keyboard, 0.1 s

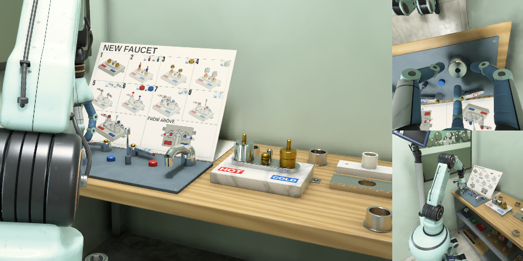R -280 326 1099, 0 100 -1, -43 1 90, 57, tips 0 -37 147, 31 19 146, -32 18 146. Base. Camera 387, 0 26 96, 100 -1 0

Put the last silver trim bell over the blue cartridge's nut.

> f7
